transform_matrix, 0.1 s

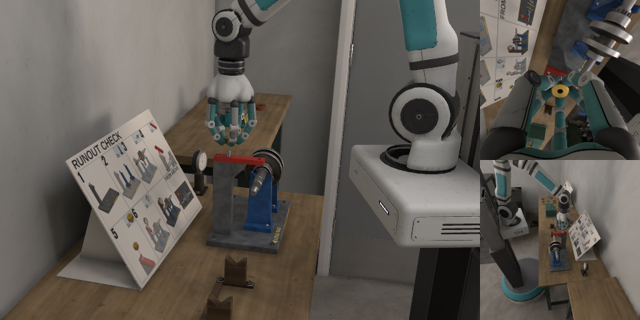R 418 -215 258, 0 0 -100, -67 74 0, 23, tips 0 -18 146, 18 -5 146, 12 16 146, -12 17 146, -19 -5 147. Base. Camera 515 1033 657, -9 -94 -34, -100 9 3
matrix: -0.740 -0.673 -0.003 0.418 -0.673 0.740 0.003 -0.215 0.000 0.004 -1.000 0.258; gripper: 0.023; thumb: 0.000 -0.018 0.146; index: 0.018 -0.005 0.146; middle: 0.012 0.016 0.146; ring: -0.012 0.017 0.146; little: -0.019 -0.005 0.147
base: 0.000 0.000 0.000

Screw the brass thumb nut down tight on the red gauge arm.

matrix: -0.740 -0.672 0.000 0.417 -0.672 0.740 0.003 -0.215 -0.002 0.002 -1.000 0.253; gripper: 0.009; thumb: 0.000 -0.005 0.139; index: 0.004 0.000 0.138; middle: -0.001 0.002 0.135; ring: 0.000 0.003 0.137; little: 0.001 -0.001 0.136
